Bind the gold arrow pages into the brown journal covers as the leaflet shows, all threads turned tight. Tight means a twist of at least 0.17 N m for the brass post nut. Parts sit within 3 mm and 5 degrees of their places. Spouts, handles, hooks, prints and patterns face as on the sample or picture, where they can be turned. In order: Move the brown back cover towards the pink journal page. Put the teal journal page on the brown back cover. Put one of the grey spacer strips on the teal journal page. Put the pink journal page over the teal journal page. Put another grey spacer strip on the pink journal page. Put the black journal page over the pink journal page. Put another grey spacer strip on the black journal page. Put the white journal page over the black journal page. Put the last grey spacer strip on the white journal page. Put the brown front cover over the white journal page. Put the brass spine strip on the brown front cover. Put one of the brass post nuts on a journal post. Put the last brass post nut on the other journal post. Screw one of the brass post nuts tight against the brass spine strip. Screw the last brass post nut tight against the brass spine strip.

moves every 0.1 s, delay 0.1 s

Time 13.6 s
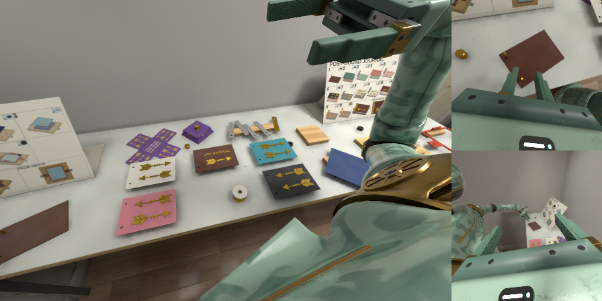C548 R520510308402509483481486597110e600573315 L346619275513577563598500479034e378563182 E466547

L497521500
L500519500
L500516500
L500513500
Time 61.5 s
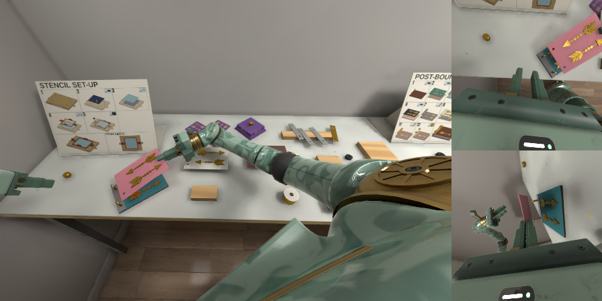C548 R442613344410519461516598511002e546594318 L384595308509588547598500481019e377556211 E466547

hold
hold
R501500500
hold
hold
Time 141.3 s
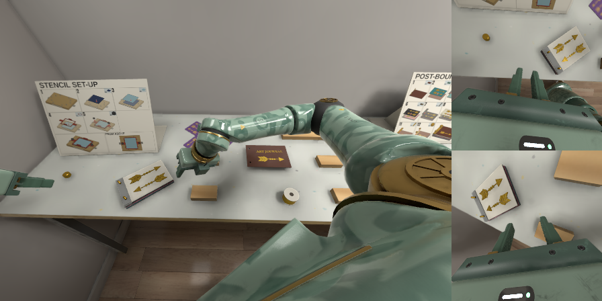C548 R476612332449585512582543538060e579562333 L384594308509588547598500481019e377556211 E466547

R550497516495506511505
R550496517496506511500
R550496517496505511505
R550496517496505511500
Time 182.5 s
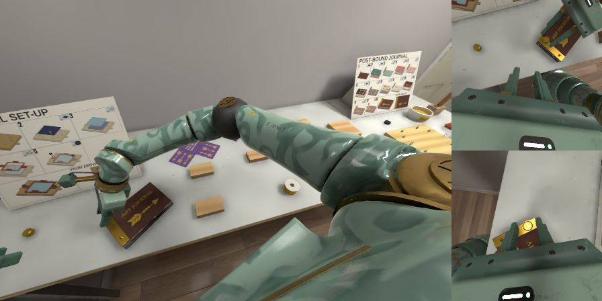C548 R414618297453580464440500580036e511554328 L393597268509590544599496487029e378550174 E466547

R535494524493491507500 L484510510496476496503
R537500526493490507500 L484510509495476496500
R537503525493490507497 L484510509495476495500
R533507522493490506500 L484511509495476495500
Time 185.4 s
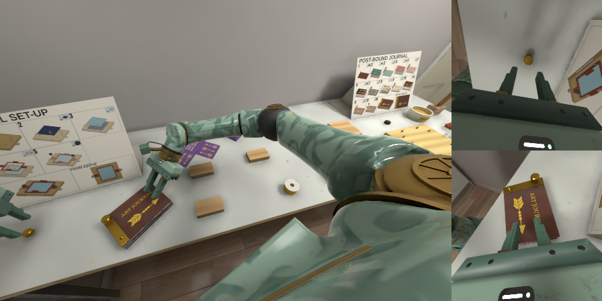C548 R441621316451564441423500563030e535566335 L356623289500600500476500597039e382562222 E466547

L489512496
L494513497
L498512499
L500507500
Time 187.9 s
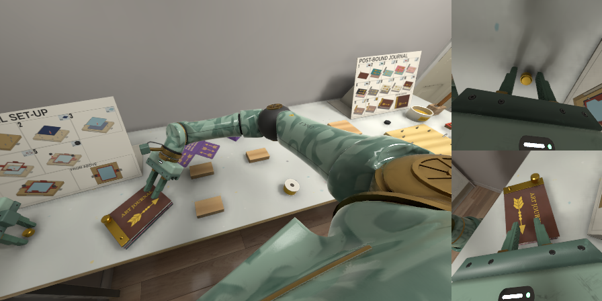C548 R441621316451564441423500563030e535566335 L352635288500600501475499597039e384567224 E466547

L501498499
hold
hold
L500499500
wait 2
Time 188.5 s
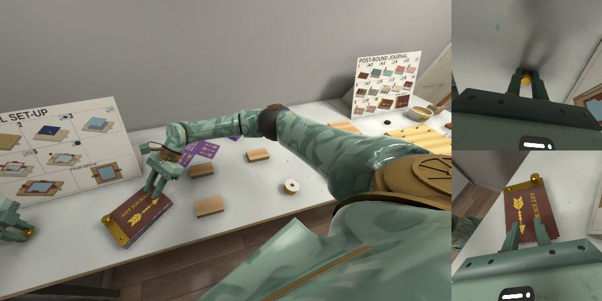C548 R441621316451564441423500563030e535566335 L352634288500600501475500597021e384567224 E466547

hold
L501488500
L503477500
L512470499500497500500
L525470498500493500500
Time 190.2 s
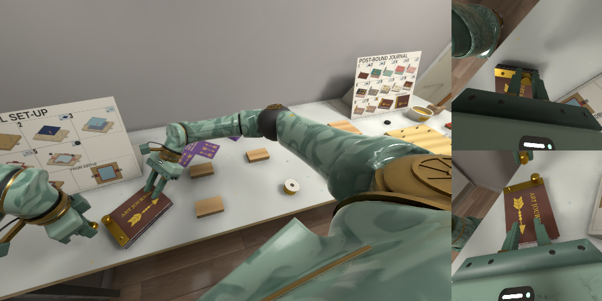C548 R441621316451564441423500563030e535566335 L418617285499600500421499561021e383566223 E466547

L532506498500491499500
L517510499500495500500
L506507500
L502502500
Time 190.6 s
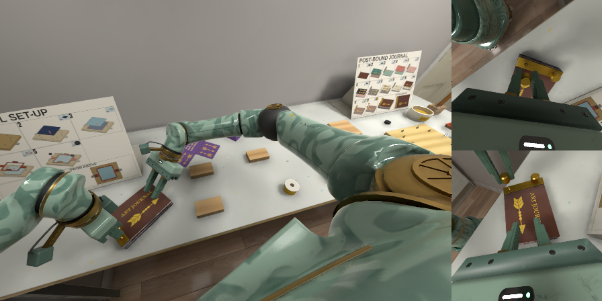C548 R441620316451564441423500563030e535565335 L430619284499600500414499551021e387569227 E466547

hold
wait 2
L498503495
L496506491
L495508491
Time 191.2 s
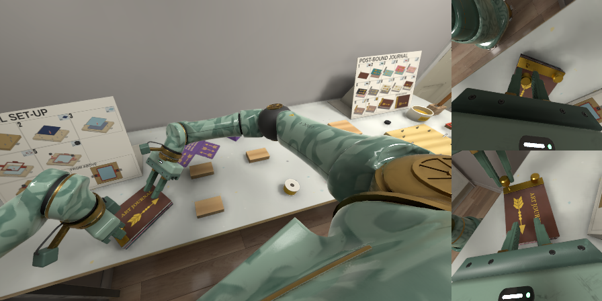C548 R441620316451564441423500563030e535565335 L429621283499600500414499551021e386570224 E466547

L497507494
L499505497
hold
hold
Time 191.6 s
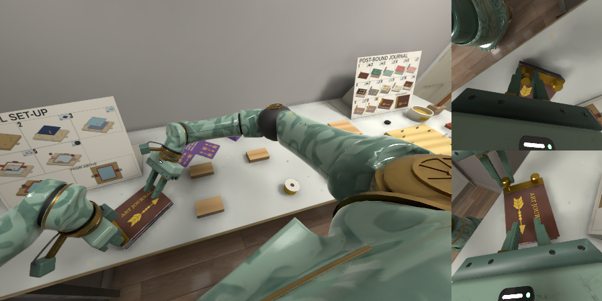C548 R441620316451564441423500563030e536565335 L428623281499600500414499551021e386571222 E466547

hold
L500500500
L500502500
L500504500
L500504499
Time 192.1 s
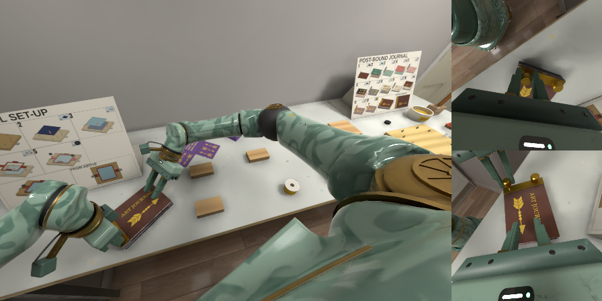C548 R441620316451564441423500563030e535565335 L428624281499600500414499551021e386572222 E466547

L500504499
L500504499
L501504500
L501504500
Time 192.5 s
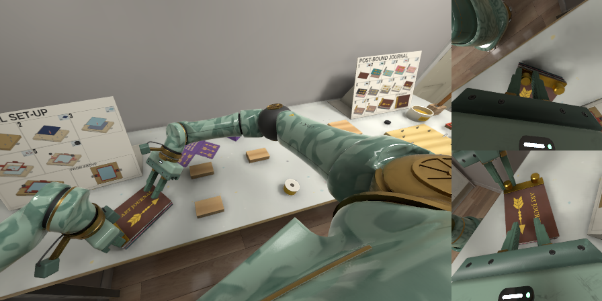C548 R441620316451564441423500563030e535565335 L428626281499600500414499551021e386573222 E466547

L500499500
hold
hold
hold
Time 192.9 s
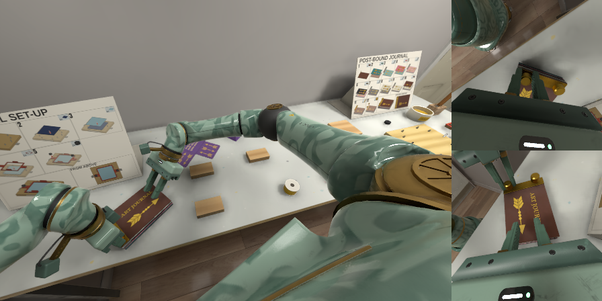C548 R441620316451564441423500563030e535566335 L428626281499600500414499551021e386573222 E466547

hold
hold
L501500500500500500510
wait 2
L502498502
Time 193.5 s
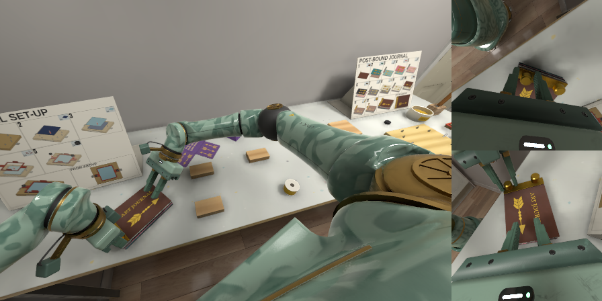C548 R441620316451564441423500563030e535565335 L428626281499600500414499551031e386573222 E466547

L504497505
L504497505
hold
hold
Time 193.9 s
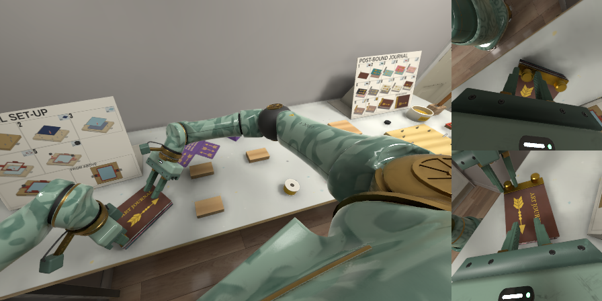C548 R441620316451564441423500563030e535565335 L429625283499600500414499551031e387573224 E466547

hold
R500501500
R500503500
R500505499
R500506499
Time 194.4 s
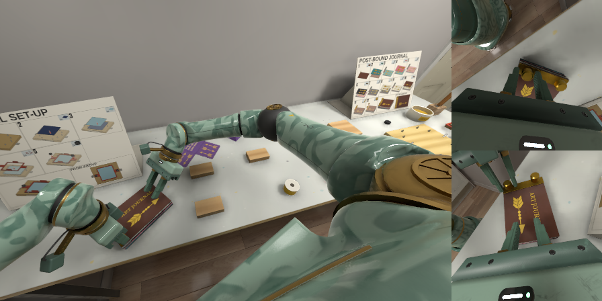C548 R441621316451564441423500563030e535566334 L429625283499600500414499551031e387573224 E466547

R501507500
R501507500
R500507500
R500506499
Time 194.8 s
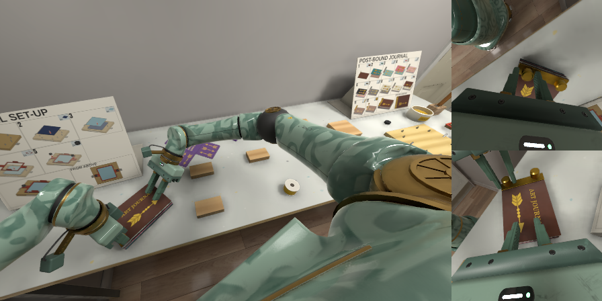C548 R441625316451564441423500563030e535568334 L429625283499600500414499551031e387573224 E466547

R500505499
hold
hold
L500500501500500500469
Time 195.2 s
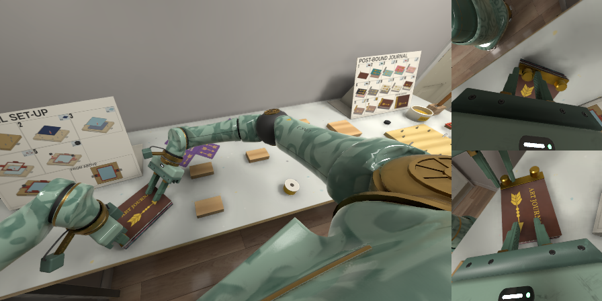C548 R440625316451564441423500563030e534568334 L429625283499600500414499551031e387573224 E466547

R501506500 L500500502500504500485
R501508500 L500500501500524500500
R501510500 L500500501500545500500
R501511500 L499500501500555500494
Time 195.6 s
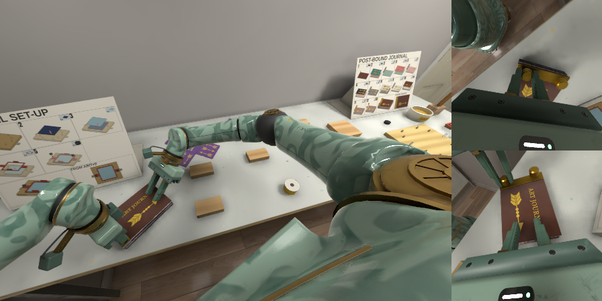C548 R440625316451564441423499563030e534569334 L429626283499600500428500570021e386570225 E466547

L499500501499557500500
R502512499 L499500502499557501500
L499500502500557501500
L499500502500557500500
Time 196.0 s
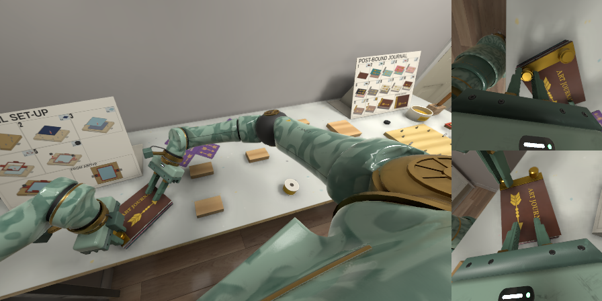C548 R440625316450563440423499564030e534569334 L429626283500600500504500600021e384563228 E466547

L499500502500557500500
L499500503500557501500
L499500503500557501500
L499500503500557501500
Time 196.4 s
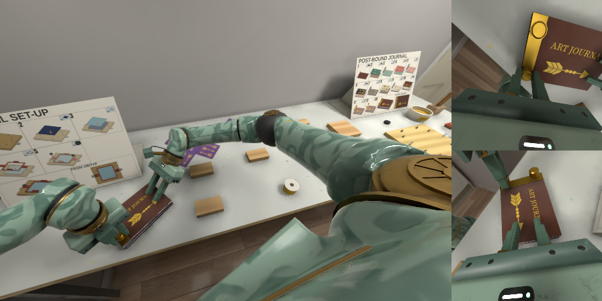C548 R440625316450563440423499564030e534569334 L429626283500600500577500563021e383556230 E466547

L499500503500557501500
L500500503499557501500
L500500503499557501500
L500500503500558501500
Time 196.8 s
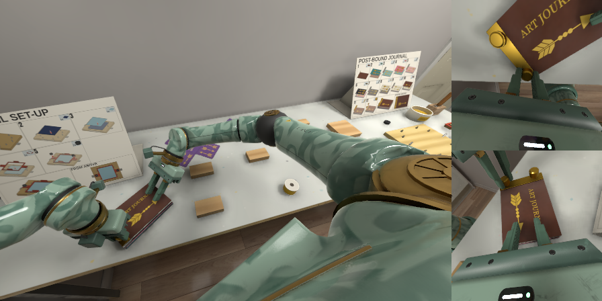C548 R440625316450563440423499564030e534569334 L429626283500600500599500485021e383549232 E466547

L500500503500558500500
L501500503500557500500
L501500503500557501500
L501500503500558501500
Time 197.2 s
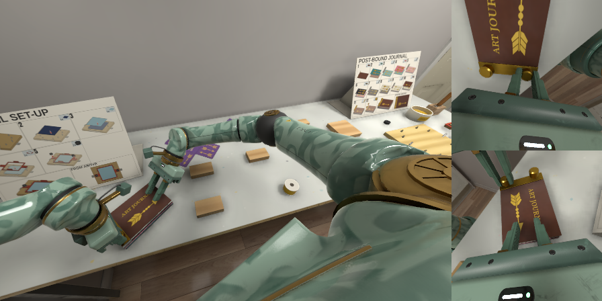C548 R440625316450563440423499564030e534569334 L429626283500600500554500416021e383543235 E466547

L501500503500557500500
L501500503500557500500
L501500503499558501500
L501500502499558501500
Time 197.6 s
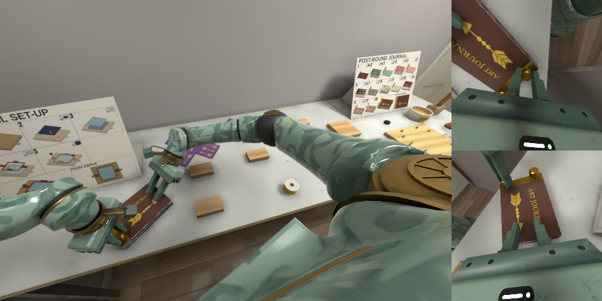C548 R440625316450563440423499564030e534569334 L429626283500600500473500404021e385537237 E466547

L501500502499557500500
L501500502499557500500
L501500502499553501511
L501500502500534501500
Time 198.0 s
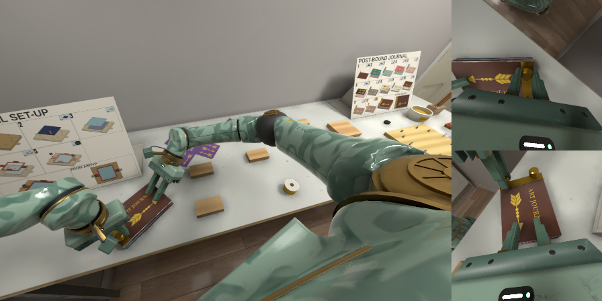C548 R440625316450563440423499564030e534569334 L429626283500600500410500456024e387532239 E466547

L500500501500513500500
hold
L499500500499496500500
L500500501500475500500
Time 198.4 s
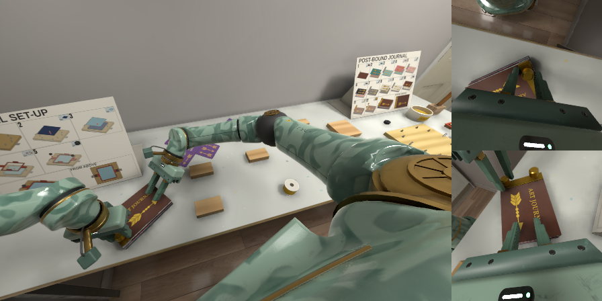C548 R440625316450563440423499564030e534569334 L429626283500600501403500475032e387531240 E466547

L500500501500453500500
L499500500500442500500
L499500500501440499500
L499500501501440499500
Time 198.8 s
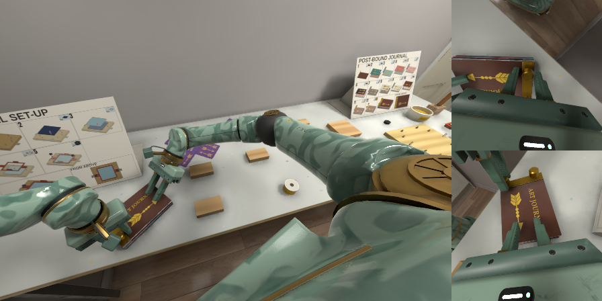C548 R440625316450563440423499564030e534569334 L429625283499600500441499420032e385536238 E466547

L499501501501440500500
L500501501501440500500
L500500501501441499500
L500500501501441499500
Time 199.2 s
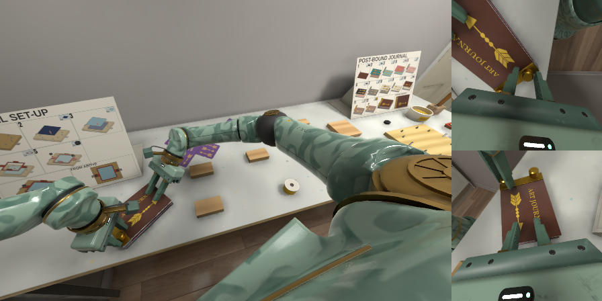C548 R440625316450563440423499564030e534569333 L429626283499600500525500403032e384542235 E466547

L499501501501440500500
L499501500500440500500
L500500500500441499500
L500500501501441499500
